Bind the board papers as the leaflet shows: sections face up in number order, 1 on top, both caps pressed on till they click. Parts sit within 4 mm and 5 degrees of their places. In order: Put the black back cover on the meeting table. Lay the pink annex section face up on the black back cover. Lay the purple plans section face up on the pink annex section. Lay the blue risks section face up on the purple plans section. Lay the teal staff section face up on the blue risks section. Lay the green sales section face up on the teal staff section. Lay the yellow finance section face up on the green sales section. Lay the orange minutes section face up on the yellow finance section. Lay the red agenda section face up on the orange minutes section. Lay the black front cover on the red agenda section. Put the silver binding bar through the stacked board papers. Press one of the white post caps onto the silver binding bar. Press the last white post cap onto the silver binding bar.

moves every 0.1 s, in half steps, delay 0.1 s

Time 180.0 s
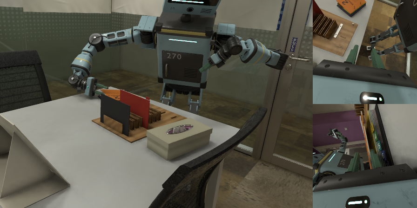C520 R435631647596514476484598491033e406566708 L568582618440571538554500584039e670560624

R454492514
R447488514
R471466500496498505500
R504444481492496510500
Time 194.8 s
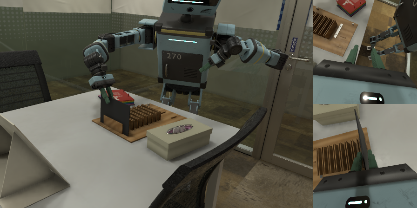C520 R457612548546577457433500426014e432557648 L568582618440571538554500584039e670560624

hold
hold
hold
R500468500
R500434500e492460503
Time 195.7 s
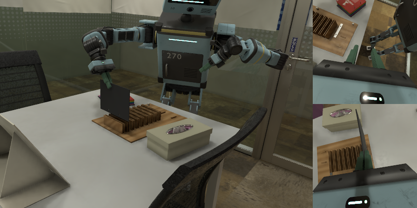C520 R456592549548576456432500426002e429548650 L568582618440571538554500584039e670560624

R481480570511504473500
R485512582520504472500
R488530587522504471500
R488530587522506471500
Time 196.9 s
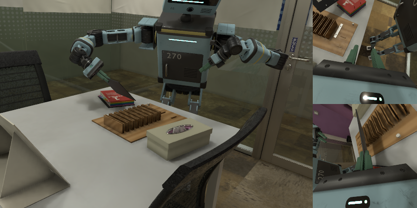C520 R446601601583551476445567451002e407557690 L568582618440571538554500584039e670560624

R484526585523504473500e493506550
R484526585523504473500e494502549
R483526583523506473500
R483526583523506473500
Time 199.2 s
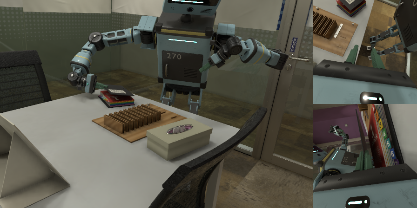C520 R436626648598513482486599493002e405565708 L568582618440571538554500584039e670560624

R498516501
R498516501502500499500
R500514500
R500508500
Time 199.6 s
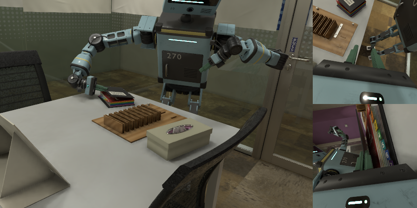C520 R436629648597512481487599494002e406567707 L568582618440571538554500584039e670560624

R500504500
hold
hold
hold
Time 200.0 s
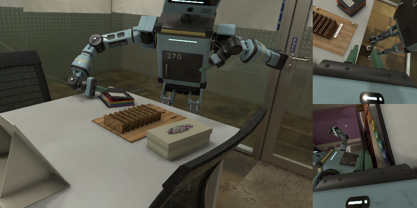C520 R436630648598512481487599494002e406568706 L568582618440571538554500584039e670560624

R498500501500500500510
R498498501500500500506
hold
R500500500
R497500499500500500508
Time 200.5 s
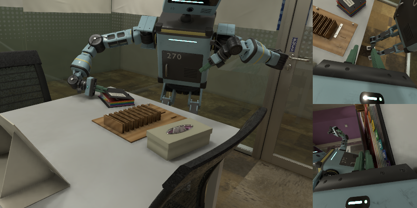C520 R435630648597512481487599494006e406568706 L568582618440571538554500584039e670560624

R494500502
R486498504500500500514
R477496505
R461494506500500500506
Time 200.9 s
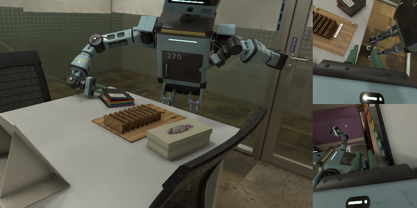C520 R433630648597512481487599494021e406568706 L568582618440571538554500584039e670560624

R446492512
R452480510e499496488
R477460505
R492438503
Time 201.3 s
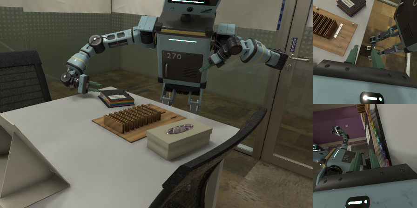C520 R423626650597512481487599494027e407568704 L567582618440571538554500584039e670560624

R492422503
R488414503
R483414504
R483422504
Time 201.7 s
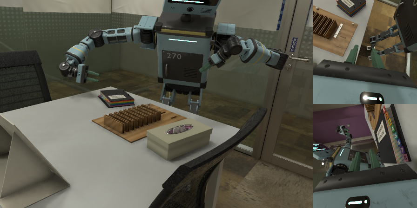C520 R421609651597512481486599494027e405559712 L568582618440571538554500584039e670560624

R486436504
R491458504499500498500
hold
R499496498
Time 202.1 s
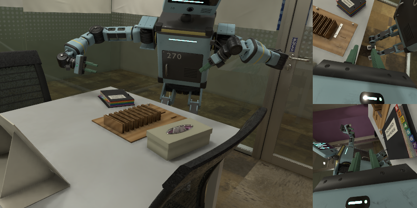C520 R418597651597512481486599494027e404554717 L568582618440571538554500584039e670560624

hold
R500500500
B496498496
B486492483
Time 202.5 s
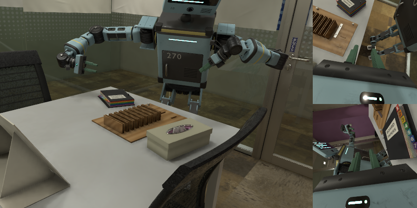C520 R418597651598512481487599494027e404554717 L568582618440571538554500584039e670560624

B472484467
B462478456
B459477454
B464480460
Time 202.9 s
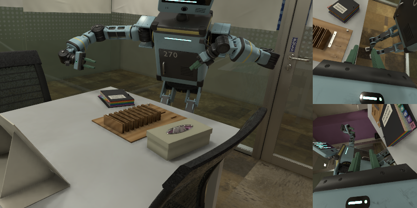C520 R409597680595512471486599495027e402554742 L554582631445571544562500578039e659560626

B476487473
B491495489
hold
hold
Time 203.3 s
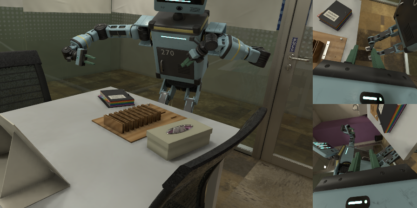C520 R405597701593512464486599496027e402554767 L546581642448571547568500574039e648560630

hold
hold
hold
hold
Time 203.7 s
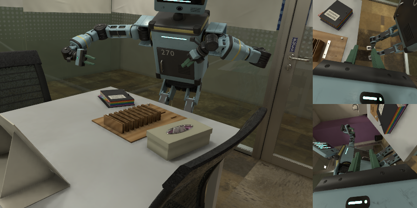C520 R405597699593512465486599496027e402554766 L546582640448571547567500574039e648560629

R504500495498500501500
R522502478496498508500
R542504458488494515503
R560504441484492520500
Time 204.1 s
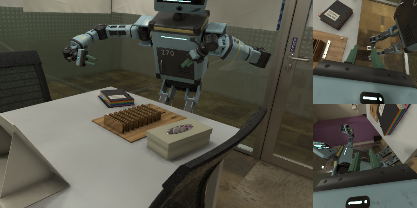C520 R408598695593515466482598493029e402554766 L546582640448571547567500574039e648560629

R569506430482492524500
R572506428482492524500
R571506429480492525500
R570506428482492527500
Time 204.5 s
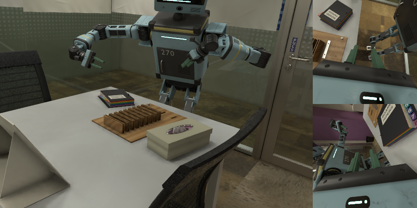C520 R424599681592526469467592478030e402554764 L546582640448571548567500574039e648560629

R571508427482492527503
R571512427482492524500
R570514428482494524500e494508451
R570516428480494525500
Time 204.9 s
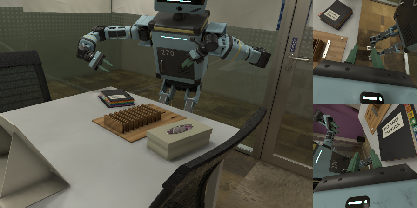C520 R439601665587538470452579462033e400556757 L546582640448571547567500574039e648560629

R568518429480492525500
R568522429482492524500
R567524427482492524500
R568528429483492525500e505508425
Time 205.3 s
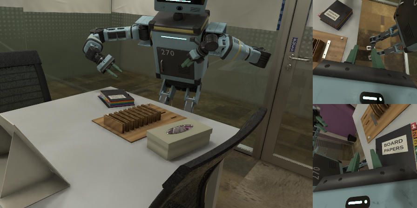C520 R455605649581549469442563448033e400559743 L546582640448571547567500574039e648560629

R566530430482492527500
R566532430480494525500
R565536431482494524500
R564536429482492524500
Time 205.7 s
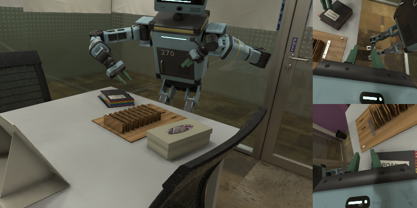C520 R468611636574558467436546438033e402562726 L546582640448571547567500574039e648560629

R564538429482492524500
R562540430482494524500e538496413
R562540430482494524500
R562540430483494525500
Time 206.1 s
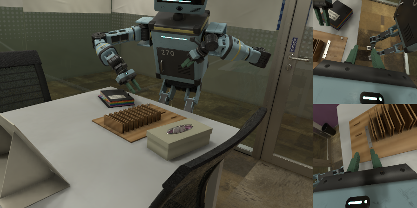C520 R483619621566565462435525429033e410563707 L546582640448571547567500574039e648560629

R559538433485494524500
R549530444486494519500
R535524458488496515500
R518516476
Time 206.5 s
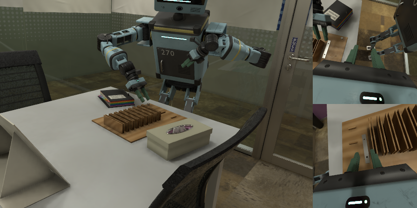C520 R497626607558570457437505423033e421563690 L546582640448571548567500574039e648560629

R507506488498500504500
hold
hold
hold
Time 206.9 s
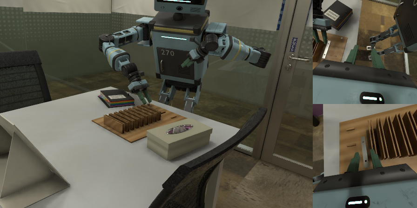C520 R499628604555571456437500422032e425563686 L546582640448571547567500574039e648560629

R500502500
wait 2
R507504503498506504494
R517506503496508505500
R527520497e518496481
R527536487e530514476
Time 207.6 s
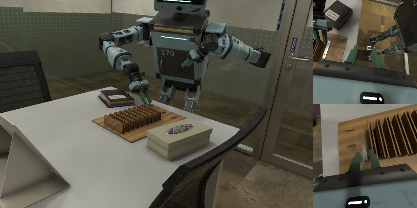C520 R501628604552571452434497424027e425561685 L546582640448571547567500574039e648560629

R522552486
R518568491
R512582497
R500506493502500499500 L499504491
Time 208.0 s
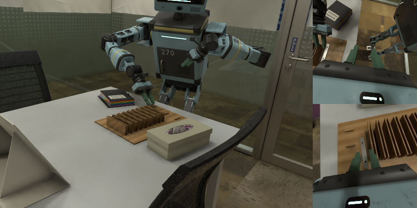C520 R505629600552568448434494425026e429562682 L546581642448571547567500574039e648560629

R498506494503500501500
hold
hold
hold
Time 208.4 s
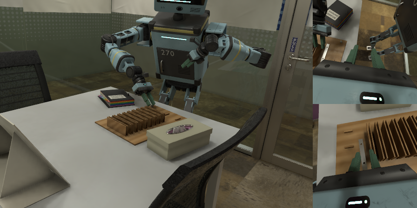C520 R505629598552566446434492425027e429563682 L546582640448571548567500574039e649560629

R501506504
R501506502504500499500
R501502502
hold
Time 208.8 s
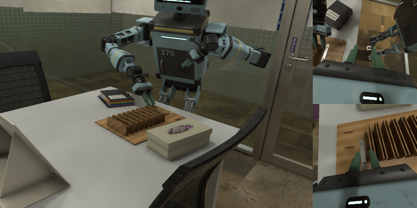C520 R505629598552567447434493425027e429562682 L546582640448571547567500574039e648560629

R499498503
R499490503
R507484500503500501500
R518486495506500501500
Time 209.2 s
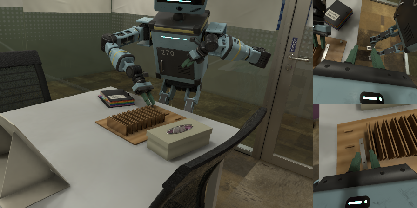C520 R505628598552567448434493425026e429562682 L546582640448571547567500574039e648560629

R526494492510500501500e525486479
R528500491511500502500
R522502493508500502500
R512504497
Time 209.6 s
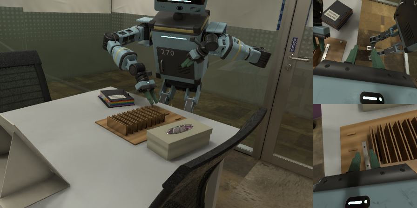C520 R509626597552570451434497425026e434559678 L546582640448571547567500574039e648559630

hold
hold
hold
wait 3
R502518499
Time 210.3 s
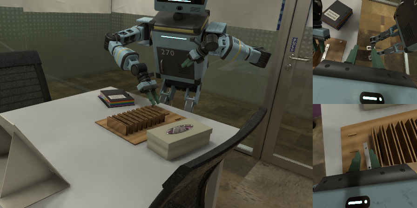C520 R511627597551572453434498425026e435559677 L546582640448571547567500574039e648560630

R502538499
R502546499
R498544497
R499544498
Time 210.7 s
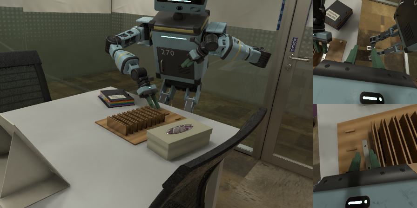C520 R512634596551572453434498425026e437564677 L546582640448571547567500574039e648560630

R499540498
R500524500
hold
R500502500
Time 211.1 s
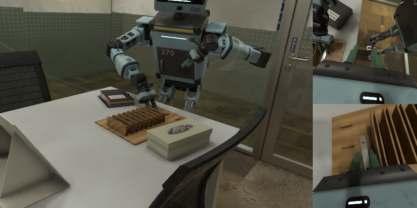C520 R511640596552572453434498425026e439569677 L546582640448571547567500574039e648560630

R500502500500500500474
hold
R499502498
hold
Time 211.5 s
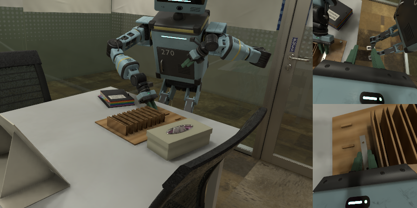C520 R512641596552572453434498425017e439569677 L546582640448571547567500574039e648560630

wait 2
R491472508501502502500
R481446522501504502500
R463440546500508500500
R448454570501512497500
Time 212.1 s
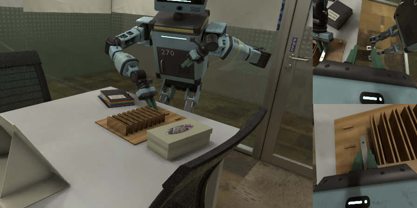C520 R509635598550572453433498426017e435564679 L546582640448571548567500574039e648560630

R440462580501514497500
R441466582502514499500
R441472582502512499500e434488582
R440474583502512499500e439488588
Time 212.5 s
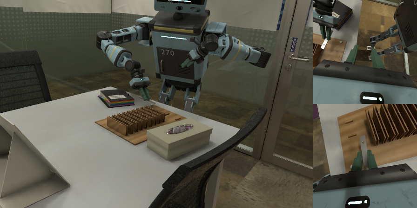C520 R498626612547572448427499432017e418560693 L546582640448571548567500574039e649560630

R436478585502514499500e444494597
R436484585502514499500e451492600
R436488585501514497500e460492603
R435492586500514500500
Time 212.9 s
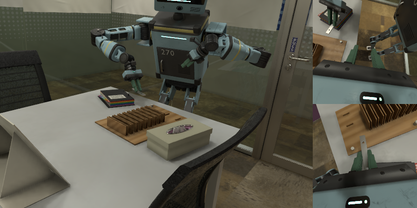C520 R483620633541572444419500441017e406558714 L546582640448571548567500574039e649560630

R435496586500514500500
R440502580502512499500
R456518560502510499500
R473532535
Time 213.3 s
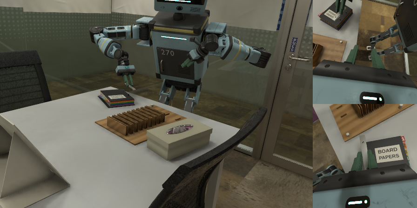C520 R469619651535572440414501450017e400556739 L546582640448571547567500574039e648560629

R487528516500502500500
R494514506
hold
hold
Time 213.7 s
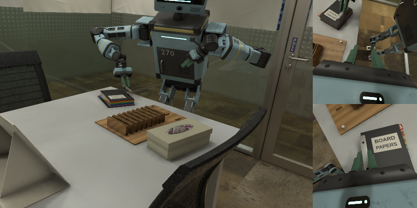C520 R465624656534572439412501452017e400558745 L546582640448571547567500574039e648560629

hold
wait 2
R499508496
R498514494502502499500
R499516496
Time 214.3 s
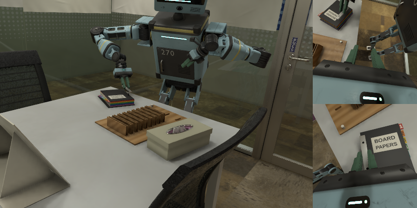C520 R465625655534572439412501452017e400558745 L546582640448571547567500574039e648560629

R502514499e500502493
R500512500e499500496
R498514501e501504497
R500516500
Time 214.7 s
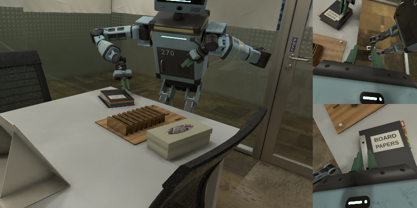C520 R465628655534572439412502453017e400559743 L546582640448571547567500574039e648560629

R501522502
R500524500
R503518498
hold
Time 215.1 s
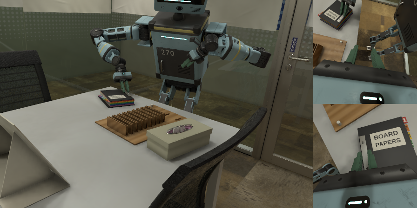C520 R464632655534572439412502453017e400561743 L546582640448571548567500574039e648560629

hold
R502502499500500500500
hold
hold
R502502499500500500517
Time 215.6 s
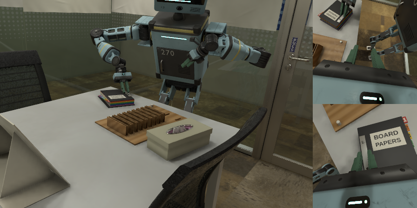C520 R465632655534572439412501453017e400561743 L546582640448571547567500574039e648560629

hold
hold
hold
R498498501
R500490500
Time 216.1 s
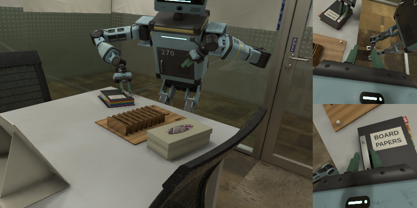C520 R465632655534572439412501453034e400561743 L546582640448571547567500574039e648560629

R503478501500500500503
R509462496
R518450488500498500500
R543458471500494500500e500488452
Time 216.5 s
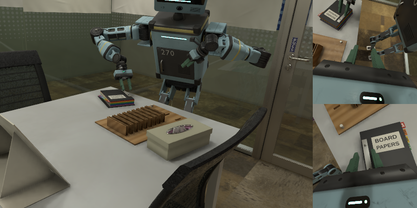C520 R466626654534572439412501453037e400560743 L546582640448571547567500574039e648560629

R566474454500490500500e506500419
R576490448500490500500e515512406
R574498449500490500503
R570506454500490500500
